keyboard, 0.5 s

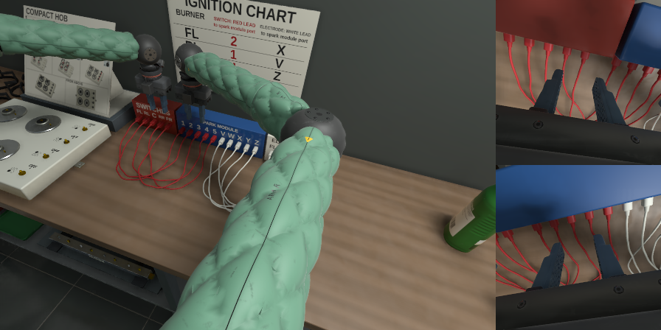R -152 520 780, 0 100 1, 95 0 -32, 40. L -294 521 829, 1 100 2, 95 0 -32, 40. Base. Camera 663, 5 69 72, 100 -7 0

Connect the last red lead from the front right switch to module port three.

R> d6 r75 s35 L> a27 r75 s24
